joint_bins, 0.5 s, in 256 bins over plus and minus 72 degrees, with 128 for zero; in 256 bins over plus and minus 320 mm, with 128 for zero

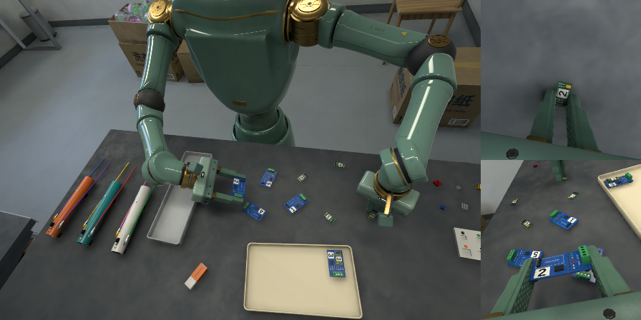R joints 75 -3 -59 52 -98 80 -90, 547 168 70, -23 85 -47, 97 26 -1, 59. L joints 92 76 -88 87 -122 98 -34, 483 507 12, 1 0 -100, -28 -96 0, 14. Torso joints 250. Camera 820 384 664, -49 -34 -80, -36 92 -17

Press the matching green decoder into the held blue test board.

128 128 128 128 128 128 128 114 132 128 129 129 126 134 126 1 128
